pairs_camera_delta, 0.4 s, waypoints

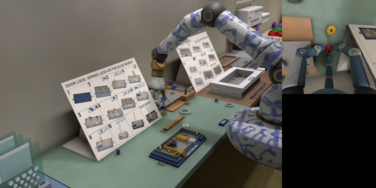R 65 63 1447, -8 97 21, -88 3 -48, 28, tips 0 -22 147, 19 11 147, -19 11 147. Base. Camera 1426, -2 -93 -36

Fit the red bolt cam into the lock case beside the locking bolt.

position x=+1 y=+1 z=+0 rotation rx=-0.1 ry=-0.7 rz=+0.0 grip=-10 thumb thumb_x=+0 thumb_y=+5 thumb_z=+0 index index_x=-4 index_y=-3 index_z=+0 middle middle_x=+4 middle_y=-3 middle_z=+0 | base forward=+0 left=+0 turn_left=+0.0
